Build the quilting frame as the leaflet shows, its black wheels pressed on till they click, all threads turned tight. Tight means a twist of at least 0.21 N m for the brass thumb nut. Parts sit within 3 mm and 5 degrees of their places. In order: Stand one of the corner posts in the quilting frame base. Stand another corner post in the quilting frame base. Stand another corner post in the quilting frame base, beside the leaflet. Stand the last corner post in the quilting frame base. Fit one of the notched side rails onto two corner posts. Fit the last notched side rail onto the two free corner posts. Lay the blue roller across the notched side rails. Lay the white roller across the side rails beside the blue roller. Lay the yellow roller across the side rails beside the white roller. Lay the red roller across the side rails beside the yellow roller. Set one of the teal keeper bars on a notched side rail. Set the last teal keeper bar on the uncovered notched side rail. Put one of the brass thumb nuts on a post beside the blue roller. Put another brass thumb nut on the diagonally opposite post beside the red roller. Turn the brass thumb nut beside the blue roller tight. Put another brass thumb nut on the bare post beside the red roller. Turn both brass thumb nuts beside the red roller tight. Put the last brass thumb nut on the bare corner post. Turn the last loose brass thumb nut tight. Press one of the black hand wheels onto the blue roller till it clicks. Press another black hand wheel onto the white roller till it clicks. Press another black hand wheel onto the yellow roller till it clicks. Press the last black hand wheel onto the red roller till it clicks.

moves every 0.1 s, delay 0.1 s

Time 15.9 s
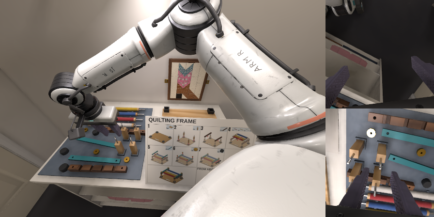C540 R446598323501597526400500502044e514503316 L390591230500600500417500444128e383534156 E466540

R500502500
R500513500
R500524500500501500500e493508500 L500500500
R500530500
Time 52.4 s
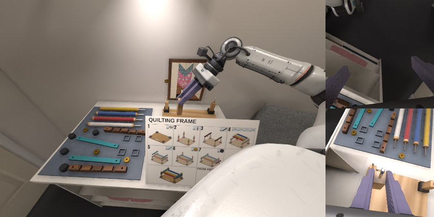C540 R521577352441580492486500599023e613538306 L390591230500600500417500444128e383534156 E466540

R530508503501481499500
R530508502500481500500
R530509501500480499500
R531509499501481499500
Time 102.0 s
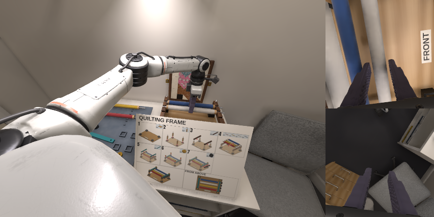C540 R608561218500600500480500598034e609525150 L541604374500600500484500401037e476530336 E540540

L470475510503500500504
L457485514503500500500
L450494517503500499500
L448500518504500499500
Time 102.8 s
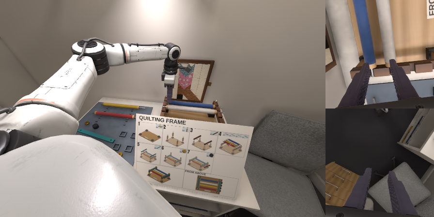C540 R608561218500600501480499598034e609525150 L505597387502599511484511402041e437526339 E540540

L448509518504500500500
L449509518504500499500
L449509517504499499500
L449510517504499500500
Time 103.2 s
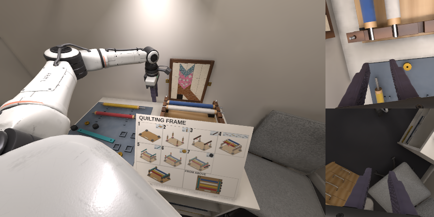C540 R608561218500600501480499598034e609525150 L482601394504598517484517403041e419530335 E540540

L448509518504500500500
L448509518504500500500
L448510517504500500500
L449510518504500500500
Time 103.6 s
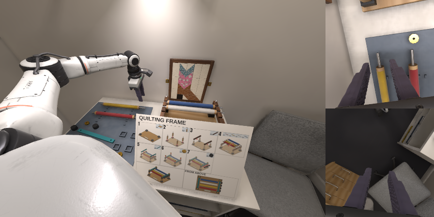C540 R608561218500600501480499598034e609525150 L459605402504597523485523404041e407535329 E540540

L449509517504500499500
L449510517504499499500
L449511517504499500500
L451514517504500500500
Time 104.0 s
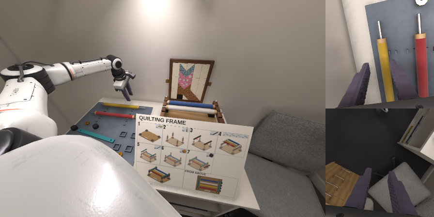C540 R608561218500600501480499598034e609525150 L437610410505596528485529405041e400538323 E540540

L454517516505500500500
L466519512
L479518507502500500500
L491511504
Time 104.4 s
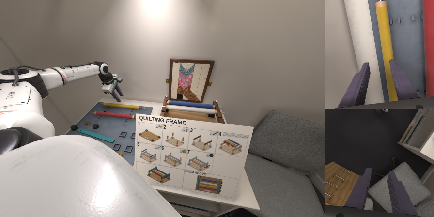C540 R608561218500600501480499598034e609525150 L420617416505594533485534407041e398540322 E540540

hold
hold
hold
hold
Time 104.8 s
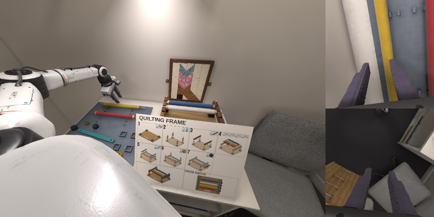C540 R608561218500600501480500598034e609525150 L418619416506594534485534407041e398540322 E540540

L500510499
L500521499
L500525499
L500523500
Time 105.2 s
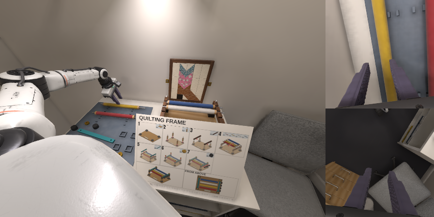C540 R608561218500600500480500598034e609525150 L418625416505594534485534407041e399541323 E540540

L500520500
L500517500500500500460
L501511500
hold
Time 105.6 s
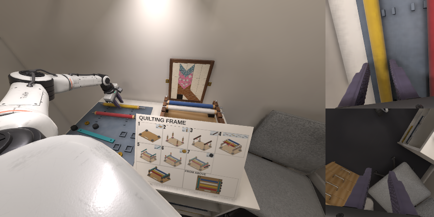C540 R608561218500600500480500598034e609525150 L418633416505594534485534407041e402542325 E540540

hold
L499500500
hold
hold
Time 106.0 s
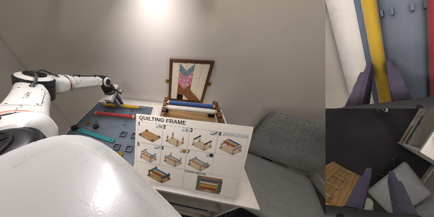C540 R608561218500600500480500598034e609525150 L418634416505594534485534407027e402542325 E540540

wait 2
L501484500
L503467499
L510457495499500500500
L519454491498500500500
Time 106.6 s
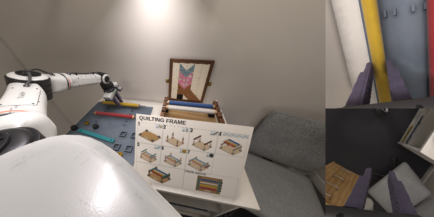C540 R608561218500600500480500598034e609525150 L419624415505594534485534407027e398540322 E540540

L530458487497500500500
L537465484497500500500
L543472481496500501500
L546476480496500501500
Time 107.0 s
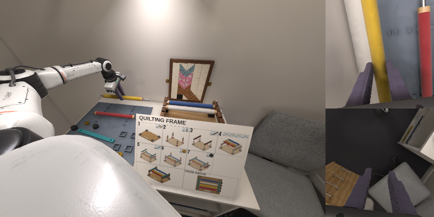C540 R608561218500600500480500598034e609525150 L433608409505595530485530406027e398539322 E540540

L547480479496501500500
L548483479496501500500e515492511
L548486479496500500500e518490513
L549487479496500500500
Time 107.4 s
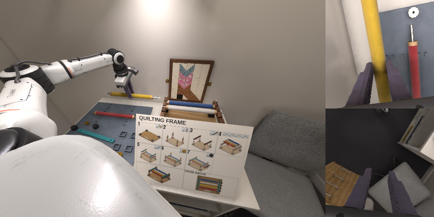C540 R608561218500600500480500598034e609526150 L453600400504597524485525404027e404536326 E540540

L548489478496500500500
L549490478495500500500
L549491478495501501500
L549492478496501501500e531488514
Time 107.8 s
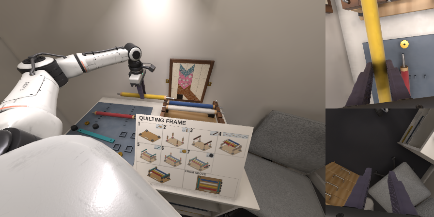C540 R608561218500600500480500598034e609525150 L474595391503598518485518403027e415533333 E540540

L550493478497500500500
L549493478496500500500
L549495478496501500500
L550496479496500500500
